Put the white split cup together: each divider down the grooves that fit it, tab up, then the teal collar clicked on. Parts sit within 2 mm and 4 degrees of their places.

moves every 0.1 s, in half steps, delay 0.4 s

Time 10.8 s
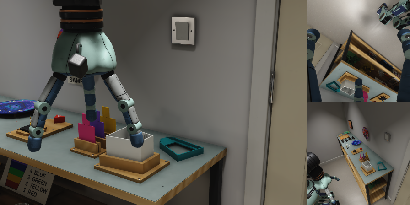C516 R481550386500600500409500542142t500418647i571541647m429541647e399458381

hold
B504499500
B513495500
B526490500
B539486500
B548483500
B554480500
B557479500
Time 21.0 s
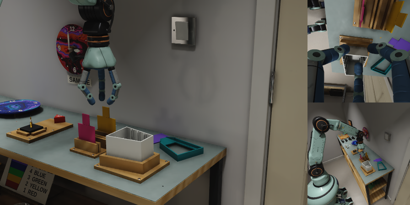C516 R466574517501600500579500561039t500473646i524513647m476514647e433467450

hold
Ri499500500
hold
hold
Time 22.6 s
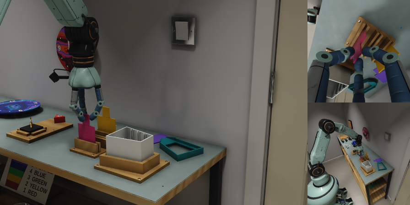C516 R455589525500600500556500583014t500484647i513507647m487507647e432473460

Rt500514492i484489488m517489488
Rt500526482i470481472m531481472
Rt500534473i463477458m537477458
Ri464478460m536478460
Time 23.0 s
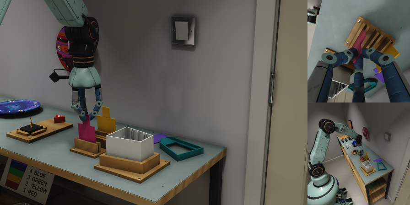C516 R455589525500600500556500583004t500489647i508505647m492505647e432473460

R500496500t500532475i464478460m536478460
R500480500
R500458500500502500500
R501436498501508498500
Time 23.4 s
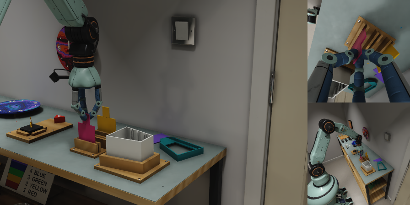C516 R455589525500600500556500583000t500491646i505504645m495504645e432473460

R507424493500518500500
R524422480500544500500
R542430469500570500500
R554446460498584499500
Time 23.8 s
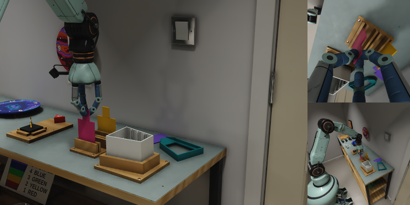C516 R455584526500600500557500582000t500492645i505504645m495504645e431471458

R559462456498590499500
R562476456500592497500
R564486453500592497500
R566494449498588499500
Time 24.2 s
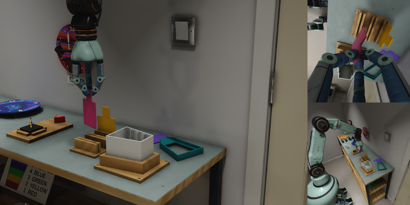C516 R460568522500600501580499560000t500492645i505504645m495504645e430466449

R565498451498582499500
R560502455500566497500
R551504460500548497500
R538508471498526499500
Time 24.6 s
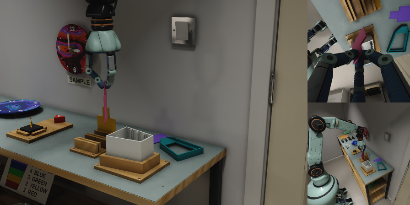C516 R473562512501600500600499496000t500492645i505504645m495504645e432463443

R527510480500510500500
R514508491
hold
R500500500498500499500
